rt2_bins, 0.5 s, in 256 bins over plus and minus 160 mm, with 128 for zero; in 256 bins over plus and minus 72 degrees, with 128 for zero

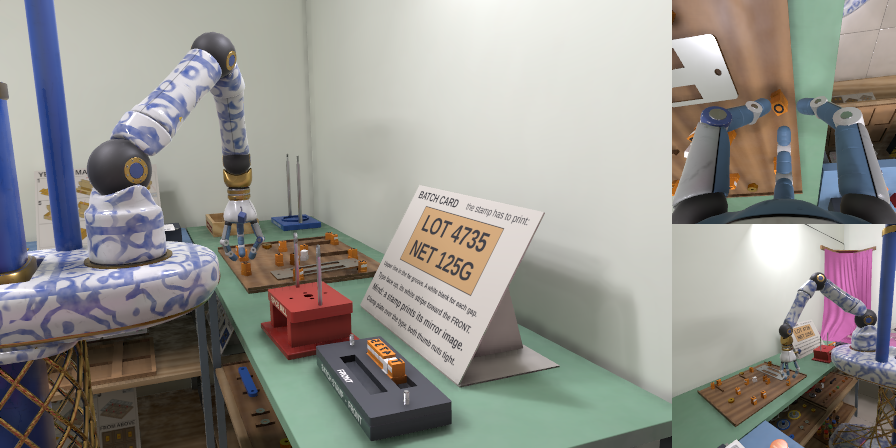R 334 364 68, 0 0 -100, -81 59 0, 35, tips 0 -26 146, 22 13 146, -22 13 147. Base. Camera 98 -1133 422, 31 93 -18, 95 -32 -3

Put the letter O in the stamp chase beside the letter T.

0 127 128 107 128 128 128 192 128 128 128 128 128 128 128 128 128 128 128 128
